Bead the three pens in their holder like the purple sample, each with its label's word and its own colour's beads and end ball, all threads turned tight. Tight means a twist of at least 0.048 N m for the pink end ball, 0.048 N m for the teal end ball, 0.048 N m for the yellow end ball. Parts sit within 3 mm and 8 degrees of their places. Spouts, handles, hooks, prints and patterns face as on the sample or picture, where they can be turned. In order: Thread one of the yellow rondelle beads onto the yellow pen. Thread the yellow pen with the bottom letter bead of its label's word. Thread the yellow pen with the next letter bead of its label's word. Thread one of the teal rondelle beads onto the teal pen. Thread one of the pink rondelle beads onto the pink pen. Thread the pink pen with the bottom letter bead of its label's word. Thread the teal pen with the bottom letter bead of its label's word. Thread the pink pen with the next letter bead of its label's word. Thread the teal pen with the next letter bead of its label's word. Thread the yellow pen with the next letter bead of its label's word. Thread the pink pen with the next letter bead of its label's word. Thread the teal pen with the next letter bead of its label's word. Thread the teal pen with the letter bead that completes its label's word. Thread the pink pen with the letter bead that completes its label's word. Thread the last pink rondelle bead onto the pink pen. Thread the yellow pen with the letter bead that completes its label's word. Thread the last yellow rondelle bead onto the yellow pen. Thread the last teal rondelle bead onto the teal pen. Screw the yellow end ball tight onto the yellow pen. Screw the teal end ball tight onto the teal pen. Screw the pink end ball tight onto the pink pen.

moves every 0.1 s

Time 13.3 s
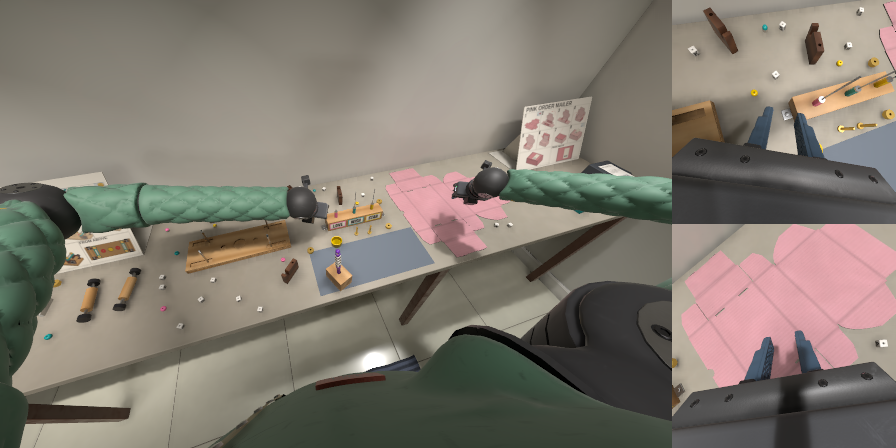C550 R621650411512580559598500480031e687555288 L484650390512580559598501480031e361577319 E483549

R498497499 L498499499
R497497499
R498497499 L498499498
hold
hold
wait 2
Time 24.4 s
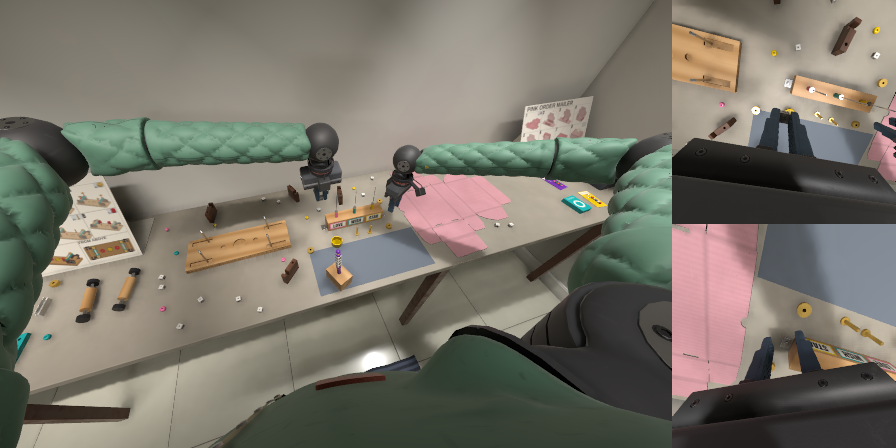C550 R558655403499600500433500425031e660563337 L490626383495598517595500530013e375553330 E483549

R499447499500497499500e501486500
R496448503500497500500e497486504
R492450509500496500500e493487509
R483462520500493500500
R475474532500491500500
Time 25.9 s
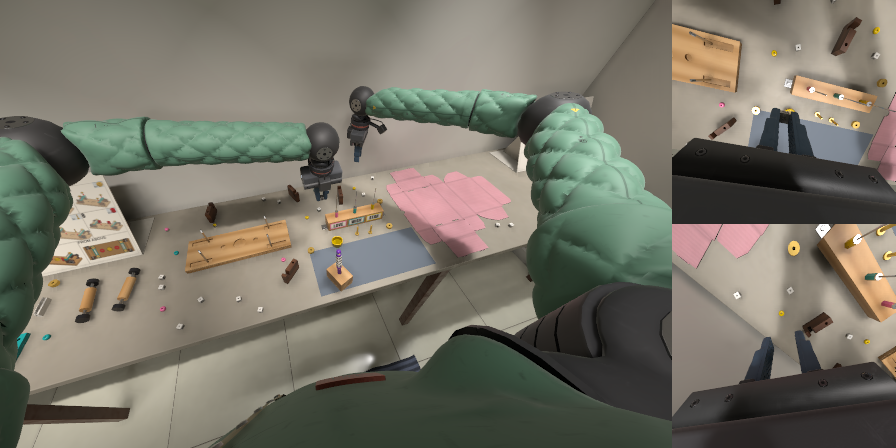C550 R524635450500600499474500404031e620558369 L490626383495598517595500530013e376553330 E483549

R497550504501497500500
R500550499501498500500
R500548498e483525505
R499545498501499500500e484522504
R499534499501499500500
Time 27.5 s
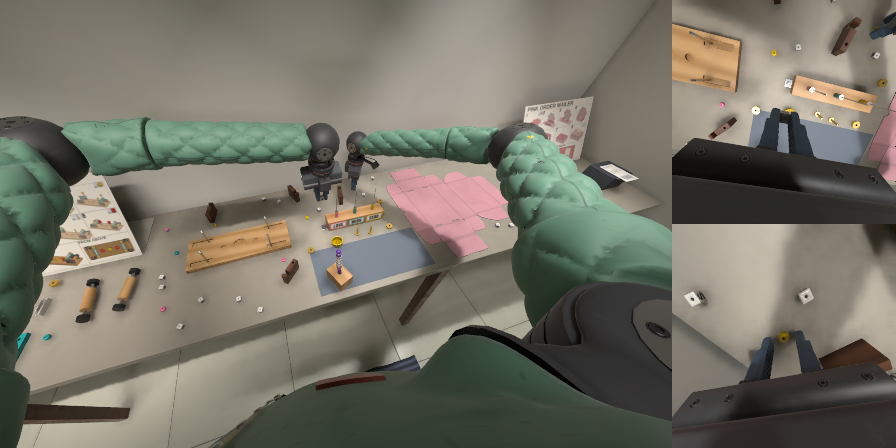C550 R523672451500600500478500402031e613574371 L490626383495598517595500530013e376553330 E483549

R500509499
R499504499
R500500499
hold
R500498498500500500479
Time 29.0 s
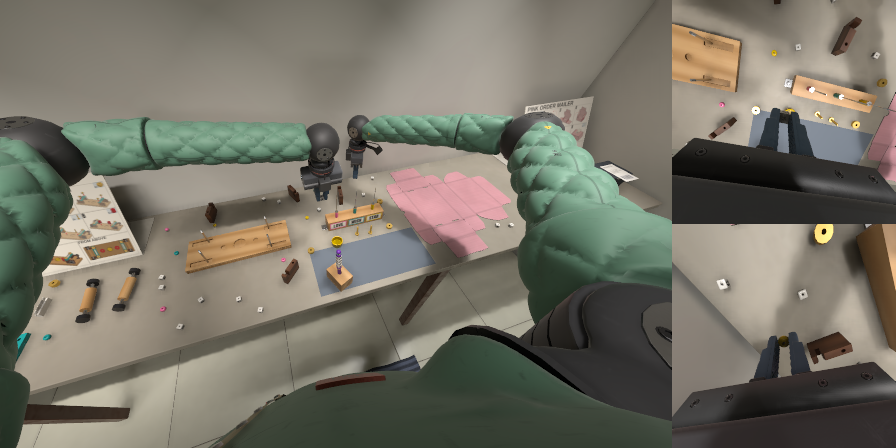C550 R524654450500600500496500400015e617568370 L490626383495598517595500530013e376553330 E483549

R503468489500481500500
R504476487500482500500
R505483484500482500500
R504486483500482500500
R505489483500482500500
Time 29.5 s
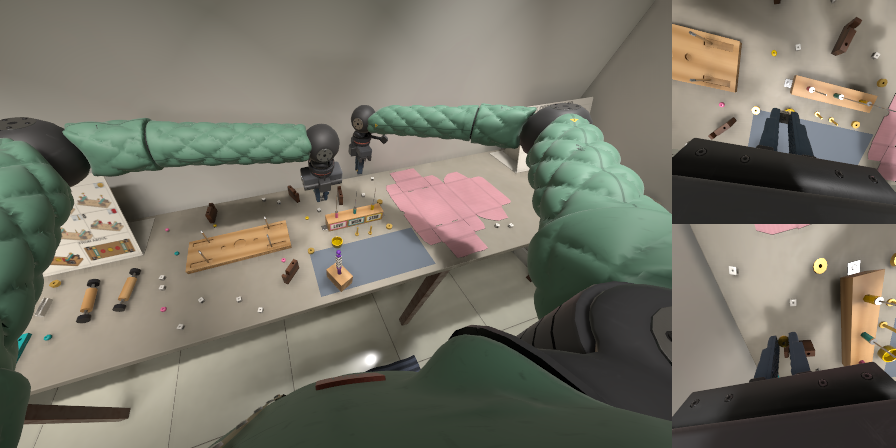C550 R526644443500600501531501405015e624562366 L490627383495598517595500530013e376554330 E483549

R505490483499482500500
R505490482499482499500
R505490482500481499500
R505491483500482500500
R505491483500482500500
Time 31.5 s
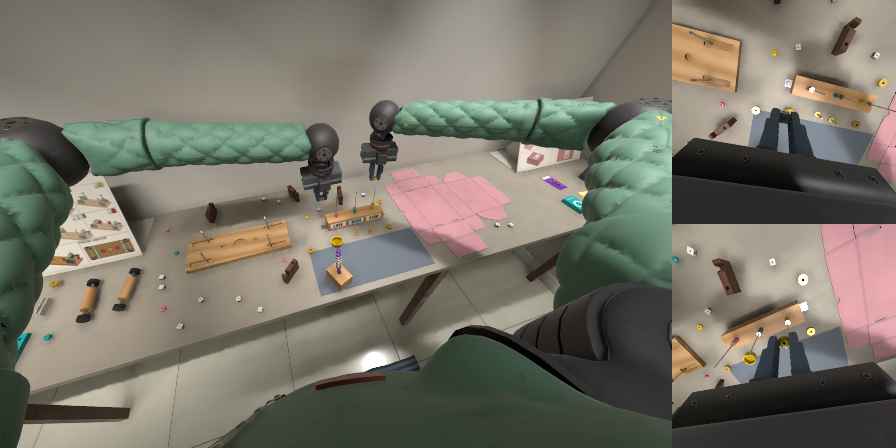C550 R537628411500600500599500515015e647554351 L490626383495598517595500530013e376554330 E483549

R504495487500485500500
R503500489500488500500
R501504493500492499500
R500504497
R499500499500499500500
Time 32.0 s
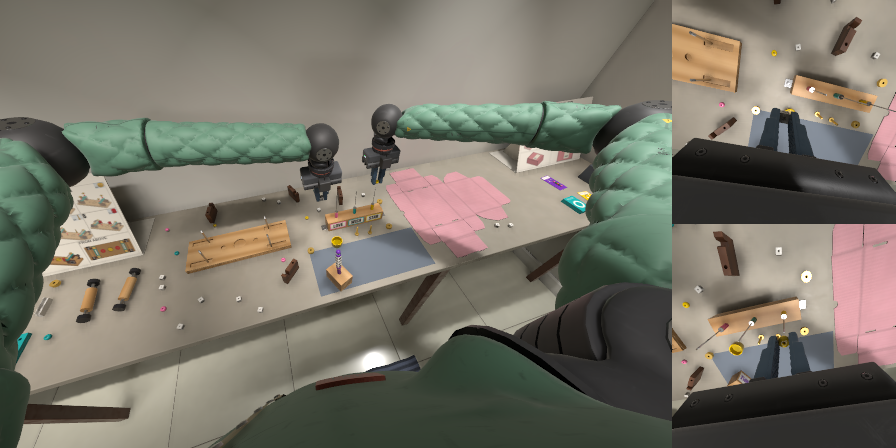C550 R538630408500600500595500531015e649554349 L490626383495598517595500530013e376554330 E483549

hold
hold
R500498498
hold
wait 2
R499500499
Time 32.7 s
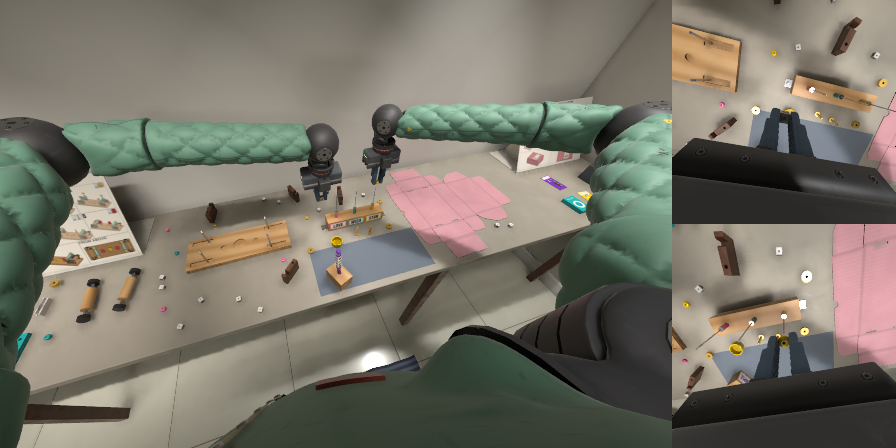C550 R538630408500600500595500531015e649554349 L490626383495598517595500530013e376554330 E483549

R499502499
R499503499
R499504499
R499504499
R500504499
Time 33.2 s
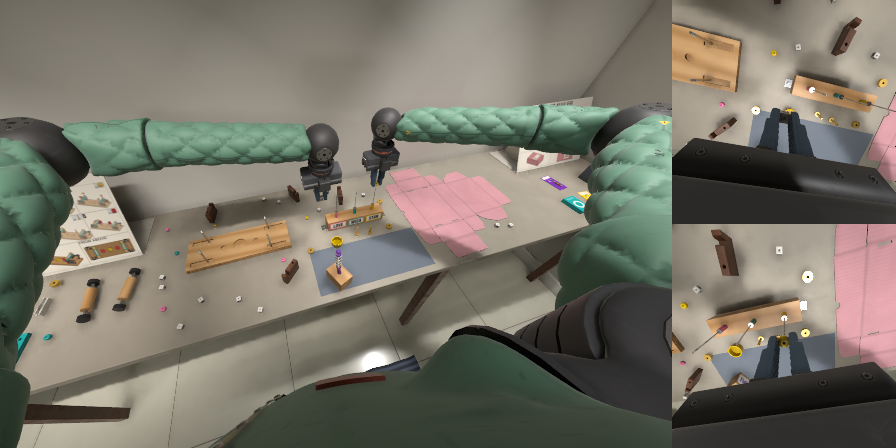C550 R538632408500600500595500531015e649555349 L490626383495598517595500530013e376554330 E483549

R500504499500501500500
R499504499
R499504498
R500504498
R500504499
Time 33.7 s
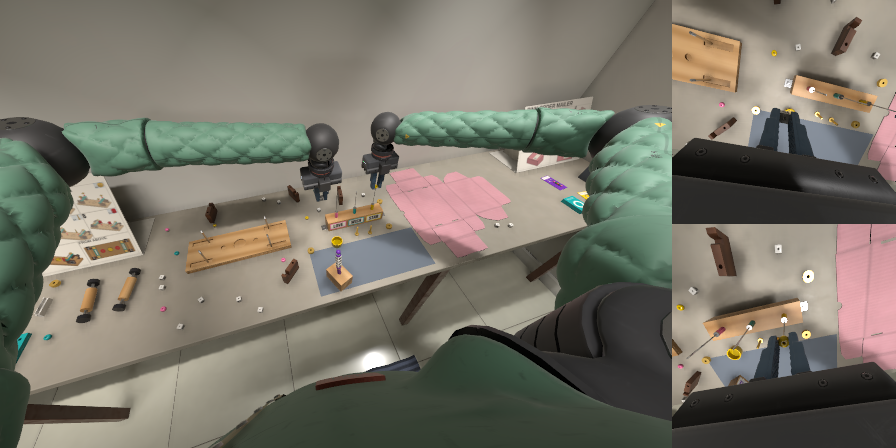C550 R538635408500600500595500530015e649556350 L490626383495598517595500530013e376554330 E483549

R499503499
hold
hold
hold
R500506499
R500514499
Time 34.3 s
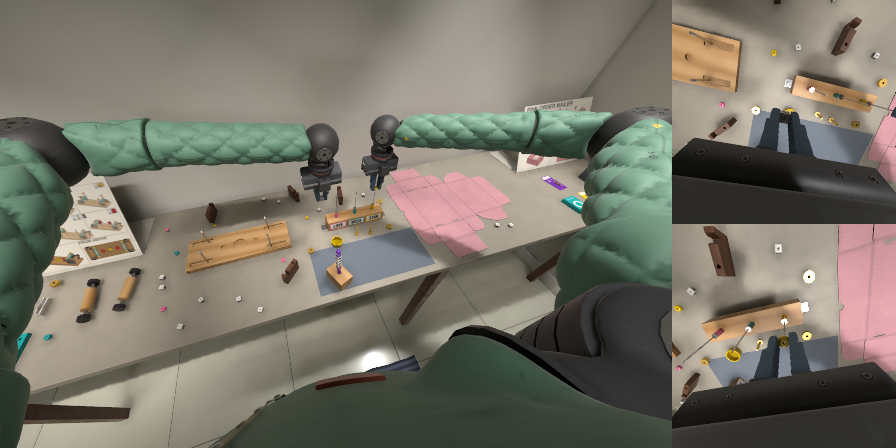C550 R538638408500600500595500530015e648557350 L490626383495598517595500530013e376554330 E483549

R499521498
R499526498e491510507
R499527498e491509507
R500523499
R500518498
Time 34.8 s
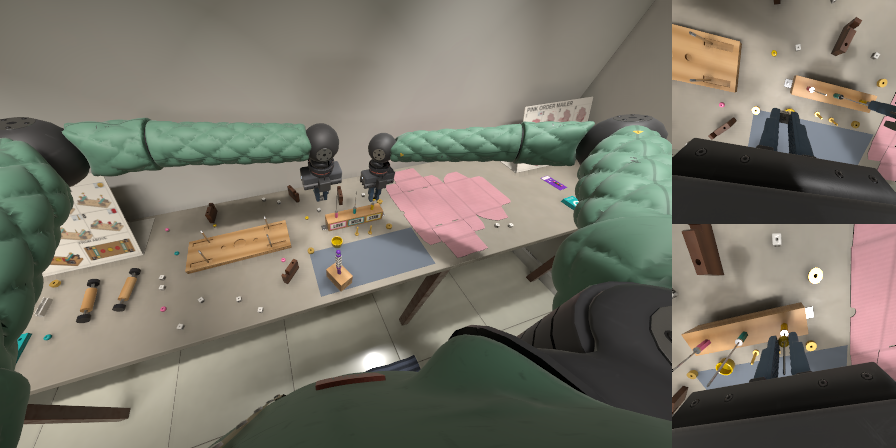C550 R538652408500600500595500530015e646562351 L490626383495598517595500530013e376554330 E483549

R500510498500500500516
R499503499
R499500499
hold
R500497499
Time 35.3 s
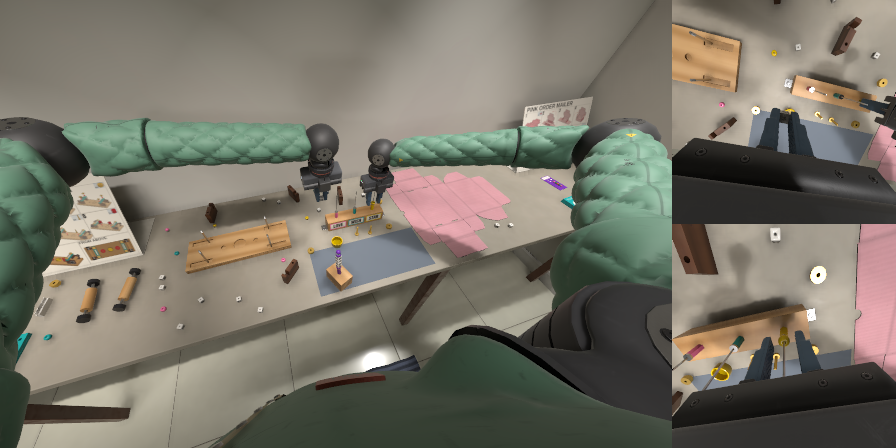C550 R538655408500600500595500530031e646563351 L490626383495598517595500530013e376554330 E483549

R500488499
R499477499
R499464499
R500453498 L501498499
R501447498e502483499 L508498503e505504504
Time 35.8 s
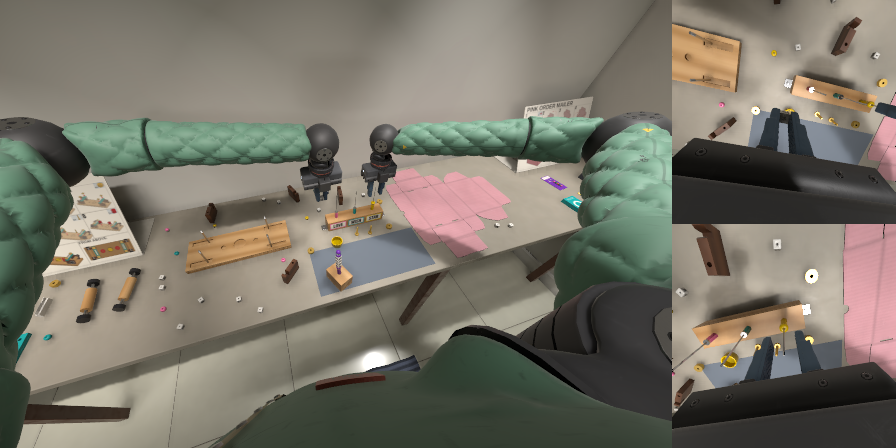C550 R538641408500600500595500530031e648559350 L490626383495598517595500530013e376554330 E483549

R505450498e503484498 L518499508e523506512
R522464497500503500500e512489489 L531499515e536507518
R540483495500506500500 L541499520e545505521
R550497494500508500500 L546498522e550504521
R552505493500508500500 L548498523
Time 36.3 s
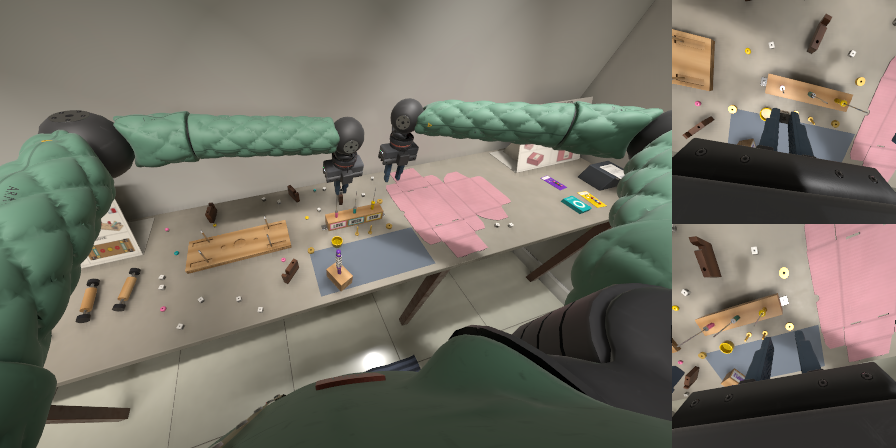C550 R554626406500600500597500522031e660553338 L508626393494598516595500530013e394554339 E483549

R550508492500508499500 L546498523
R550508493500508499500 L544498523e554508515
R550508493500507500500 L543498522e555506513
R551509493500507500500 L541499520e552507510
R552509493500508500500 L531502514e542508507
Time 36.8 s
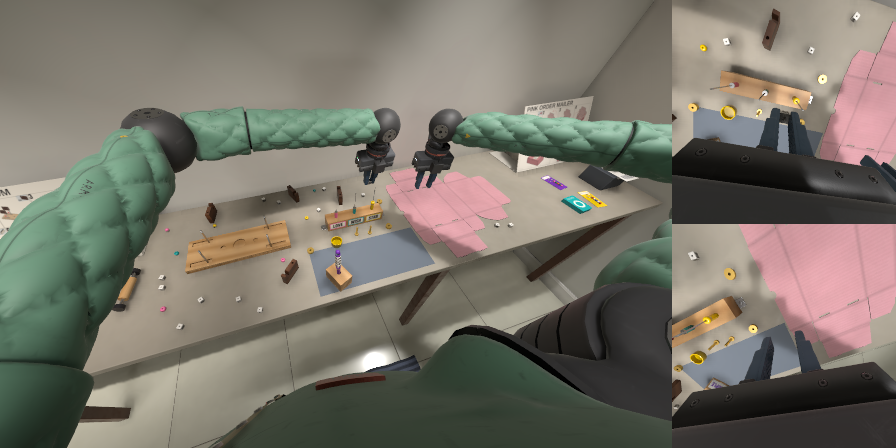C550 R581632403500600500600500508031e673554318 L532627405494598516595500530013e420556346 E483549

R552508494500508499500 L518505508
R550507493500507499500 L506503503
R549507493500507500500
R551509493500507500500
R551508494500506500500 L499499499
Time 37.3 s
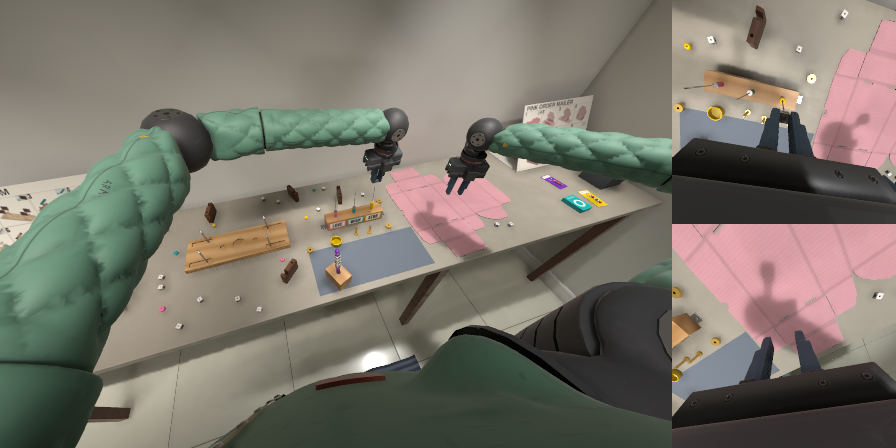C550 R609637400500600500600500494031e683555300 L537628408495598517595500530013e424557347 E483549

R552508494500506499500
R551509494501506499500
R552508494501507500500
R551508493500507500500
R551510493500506500500
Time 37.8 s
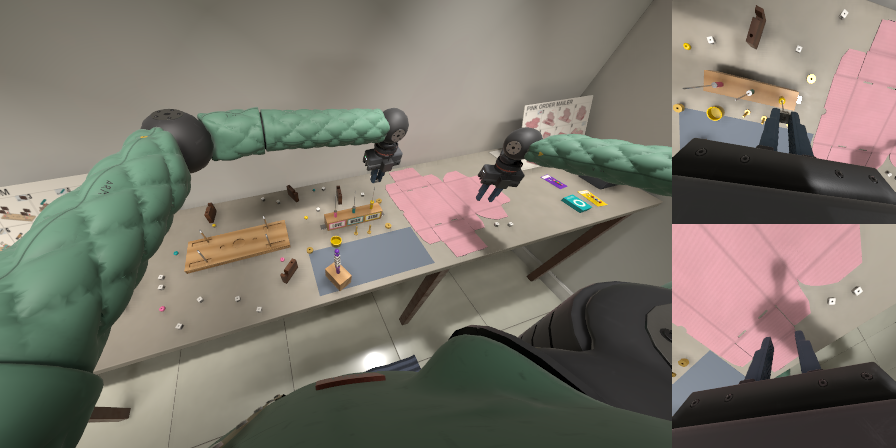C550 R638642398500600500598500482031e687553285 L537628408495598517595500530013e424557347 E483549

R549513493500506499500e502502491 Le508504500
R545521494500507499500e500504495
R538530495500507500500
R527538496500506500500
R516541497500505499500
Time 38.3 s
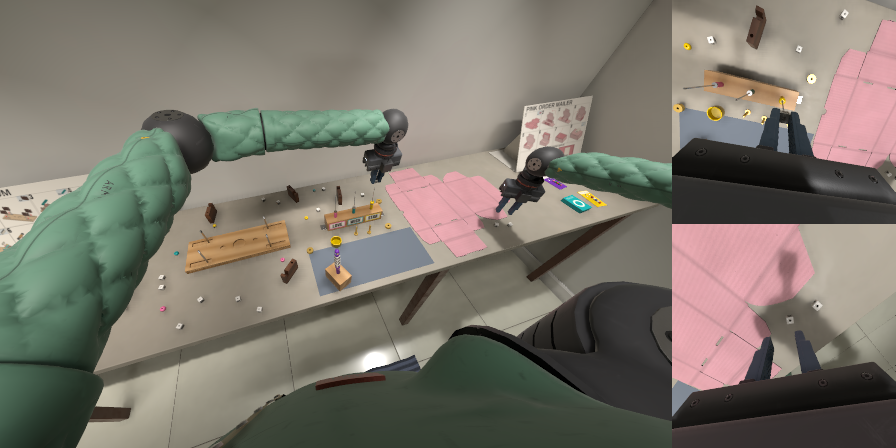C550 R660658395499600500595500470031e688554280 L536629409495598517595500530013e424557347 E483549

R506533499501504499500
R501522499
R499509498500501500500
hold
R500498498
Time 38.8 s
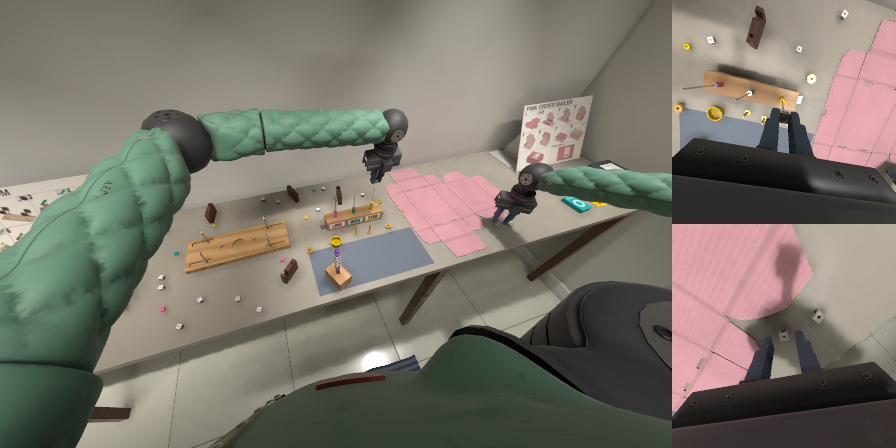C550 R662669395500600500594500466031e687555284 L536628408495598517595500530013e424557347 E483549

hold
hold
hold
R499498499
R499498500
hold
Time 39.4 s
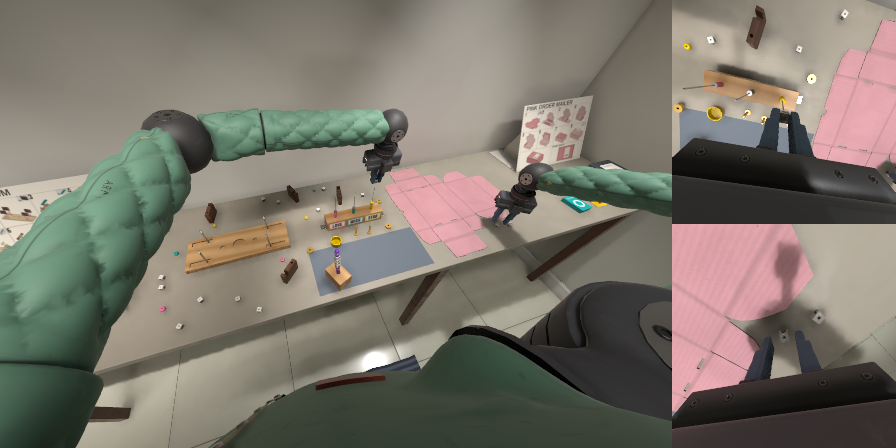C550 R662669395500600500594500466031e687555284 L536629408495598517595500530013e424557347 E483549

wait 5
R499499498 L500499498
R499501498 L500502498
R499503498 L499504499
R499503498 L499504499
R499502498501500500500 L500504499
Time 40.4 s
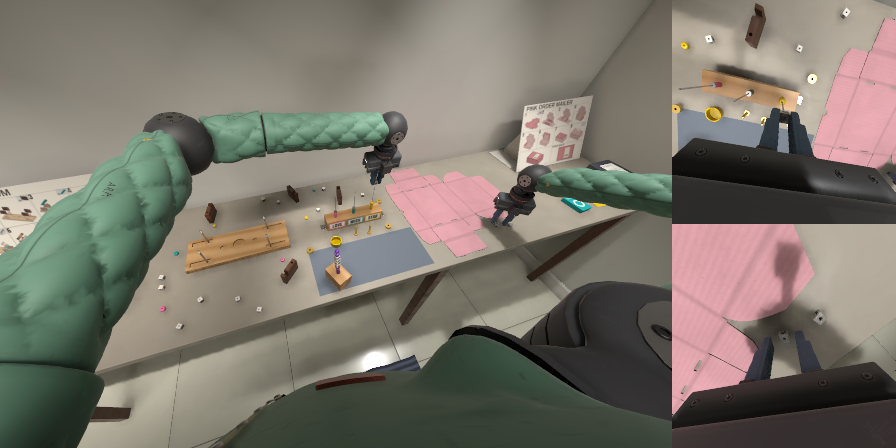C550 R662671395500600500594500466031e687555285 L537631408495598517595500530013e424559347 E483549

R499502499 L500504499500501500500
R499502499 L499503498
R499502499 L499503498
R499502498 L499504499
R499502498 L500504499
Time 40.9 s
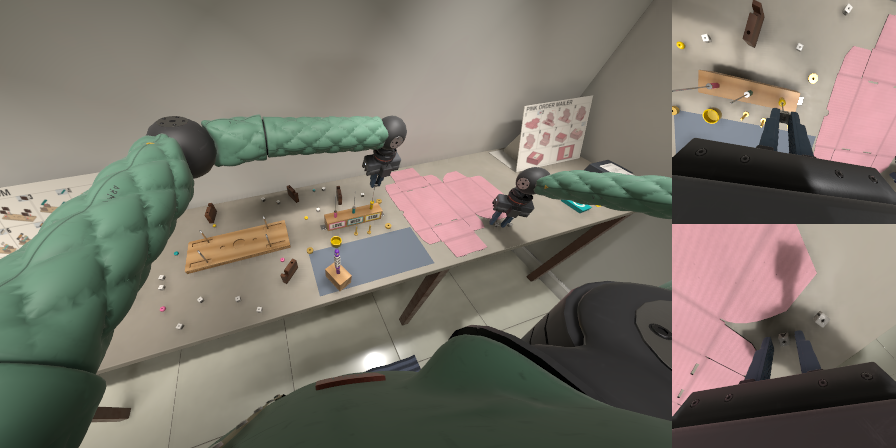C550 R662673395500600500594500466031e687555286 L537633409495598517596500529013e424560347 E483549

R499501499 L500504498
R499501499 L499504498
R500501499 L499503498
hold
hold
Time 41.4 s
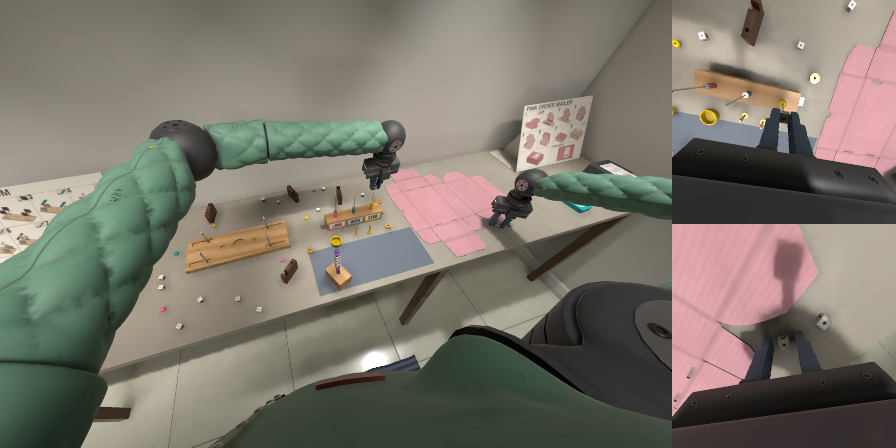C550 R662675395500600500594500466031e687555287 L537636408495598517596500529013e425562347 E483549

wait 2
R499498499500500500478 L499508499
L499520499
L500528499e511519499
L500529500e512517499
L499524499
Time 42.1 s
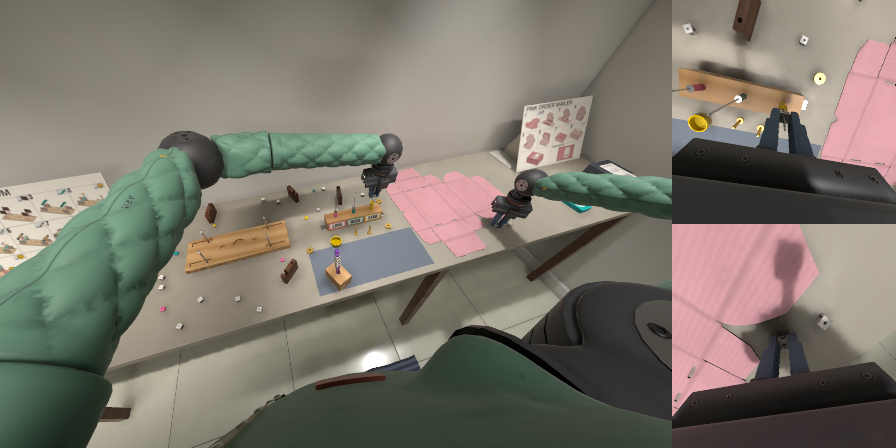C550 R662675395500600500594500466014e687555287 L537648409495598517596500529013e426568347 E483549

R499496498500500500495 L500515498501500500518
R499487498 L499507498
R499476498
R499462498500498500500
R498452499500496500500e501500491 L500496499
